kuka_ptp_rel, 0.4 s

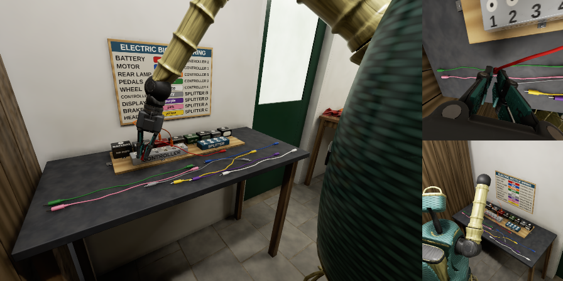R joints 133 -1 20 104 0 -20 59, 743 27 111, 12 27 -96, -69 -67 -27, 12. Torso joints 656. Base. Camera 194 378 408, 54 -75 -37, -80 -59 3

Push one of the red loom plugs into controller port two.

PTP_REL {A1 2.10, A2 -7.34, A3 -6.01, A4 0.13, A5 -6.53, A6 1.20, A7 -3.02}
GRIP(0.0)
